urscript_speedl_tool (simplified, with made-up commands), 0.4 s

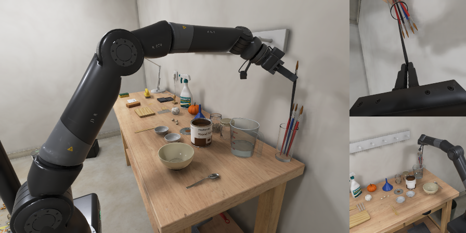R 399 121 624, 81 56 -15, 25 -10 96, 6. Camera 472, -2 37 93, 100 6 0

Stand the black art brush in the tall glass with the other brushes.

speedl(in_tool([0.097, 0.001, 0.070, 0.06, -0.01, 0.04]), a=5)
rq_move(254)
